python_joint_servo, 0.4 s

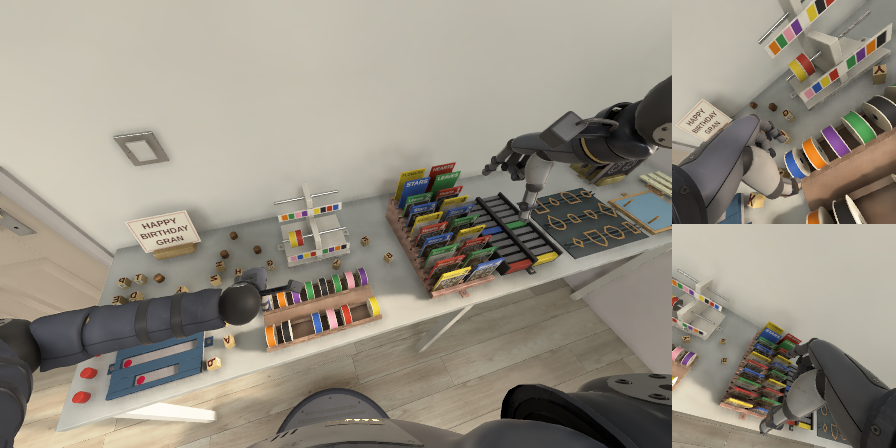R joints 23 107 -8 133 87 -62 45, 411 -349 1208, 0 0 -100, 100 0 0, 72, tips 15 -12 123, 16 105 124, 6 43 74, -10 40 67, -21 39 59. L joints 50 43 -92 120 12 -82 96, 429 141 874, 0 0 -100, -99 -16 0, 39, tips 15 -9 124, 15 -84 126, 6 -43 74, -10 -40 66, -21 -39 60. Torso joints 799. Base. Camera 127 -10 1506, 63 -8 -77, -13 -99 0
right.servo_j([0.398, 1.873, -0.146, 2.321, 1.519, -1.078, 0.780])
right.gripper.move(0.072)
right.move_thumb(0.015, -0.012, 0.123)
right.move_index(0.016, 0.105, 0.124)
right.move_middle(0.006, 0.043, 0.074)
right.move_ring(-0.010, 0.040, 0.067)
right.move_little(-0.021, 0.039, 0.059)
left.servo_j([0.864, 0.758, -1.606, 2.103, 0.203, -1.439, 1.675])
left.gripper.move(0.039)
left.move_thumb(0.015, -0.009, 0.124)
left.move_index(0.015, -0.084, 0.126)
left.move_middle(0.006, -0.043, 0.074)
left.move_ring(-0.010, -0.040, 0.066)
left.move_little(-0.021, -0.039, 0.060)
torso.move(0.799)
base.move(0.000, 0.000, 0.000)

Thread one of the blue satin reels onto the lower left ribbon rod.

right.move_index(0.016, 0.106, 0.124)
right.move_ring(-0.010, 0.040, 0.066)
left.servo_j([0.834, 0.746, -1.616, 2.055, 0.168, -1.401, 1.684])
left.move_thumb(0.015, -0.010, 0.124)
